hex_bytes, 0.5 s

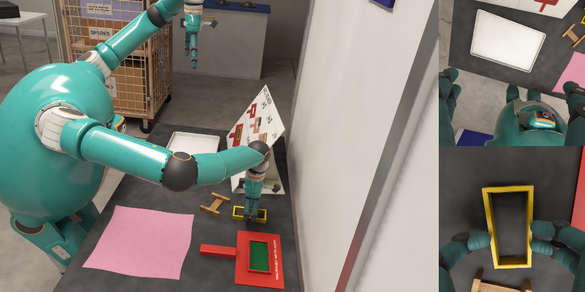R 148 760 894, 0 100 0, -11 1 -99, 44, tips 0 -32 131, 12 28 131, -12 28 131. L -73 350 1219, 0 100 0, 16 0 -99, 126, tips 0 75 145, 12 -74 147, -12 -74 147. Base. Camera 773, 3 50 87, 100 -6 0

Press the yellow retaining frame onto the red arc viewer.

7FD80478A7FF7FF81DC6080081F7FB8007ED7FB8007ED7FB800800800800800800000800800800800800800800800800800800800
